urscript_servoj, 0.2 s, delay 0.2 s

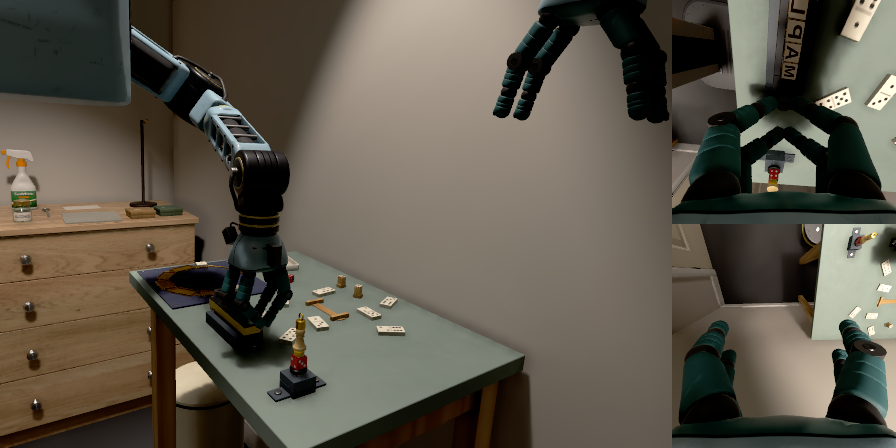R joints 102 70 -89 99 -84 102 120, 462 -359 381, 0 0 -100, 0 100 0, 112, tips 19 -66 131, 19 66 131, -19 66 131, -19 -66 131. L joints 66 16 -110 103 -120 71 103, 312 2 57, 0 0 -100, 99 13 0, 12, tips 19 14 130, 19 -14 131, -19 -6 127, -19 6 127. Torso joints 821. Base. Camera 7 -599 343, 58 79 -20, 81 -58 6
servoj([1.7863, 1.2160, -1.5459, 1.7319, -1.4593, 1.7820, 2.0996]) # right
rq_move(0) # right
set_thumb([0.019, -0.066, 0.131]) # right
set_index([0.019, 0.066, 0.131]) # right
set_middle([-0.019, 0.066, 0.131]) # right
set_ring([-0.019, -0.066, 0.131]) # right
servoj([1.1514, 0.2825, -1.9227, 1.7900, -2.0991, 1.2394, 1.8059]) # left
rq_move(227) # left
set_thumb([0.019, 0.014, 0.130]) # left
set_index([0.019, -0.014, 0.131]) # left
set_middle([-0.019, -0.006, 0.127]) # left
set_ring([-0.019, 0.006, 0.127]) # left
set_torso([0.821])
set_base([0.000, 0.000, 0.0000])

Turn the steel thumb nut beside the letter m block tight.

servoj([1.2805, 0.2405, -2.0700, 1.8462, -2.0422, 1.1336, 1.0385]) # left
rq_move(255) # left
set_thumb([0.019, 0.006, 0.129]) # left
set_index([0.019, -0.002, 0.127]) # left
set_middle([-0.019, -0.003, 0.127]) # left
set_ring([-0.019, 0.004, 0.127]) # left
set_base([0.000, 0.000, 0.0002])
